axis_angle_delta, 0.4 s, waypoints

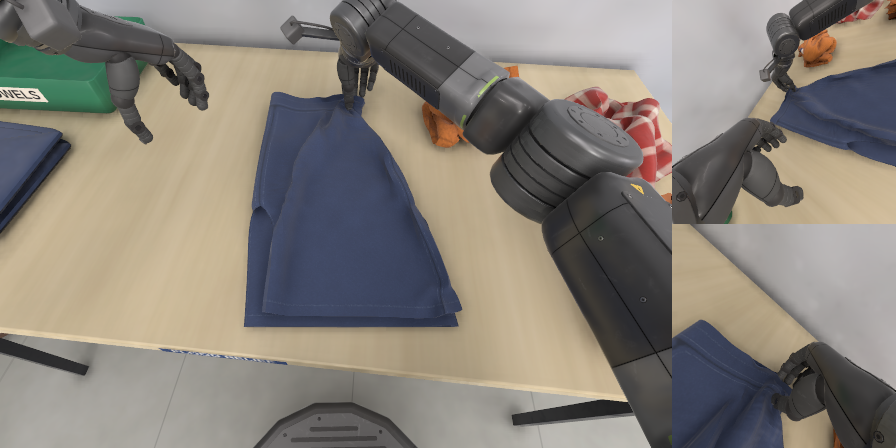R 740 -37 33, 0 -1 -100, 100 -4 0, 20, tips 15 28 124, 21 63 125, 4 63 125, -13 62 121, -27 64 110. L 523 206 160, -1 0 -100, -80 61 1, 70, tips 15 -5 125, 21 -89 125, 4 -89 125, -13 -90 122, -28 -91 109. Base. Head -1 46. Camera 163 0 439, 56 -1 -83, -2 -100 0

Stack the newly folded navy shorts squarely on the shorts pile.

right position: 0.4 -0.1 0.1; gripper: 3.3; thumb: 0.0 -0.8 0.0; index: 0.0 1.0 0.0; middle: 0.0 1.0 0.0; ring: 0.0 1.1 0.0; little: 0.0 1.1 0.0
left gripper: 7.0; thumb: 0.0 -0.1 0.0; index: 0.0 0.1 0.0; middle: 0.0 0.1 0.0; ring: 0.0 0.1 0.0; little: 0.0 0.0 0.0
base: 0.0 0.0 0.0
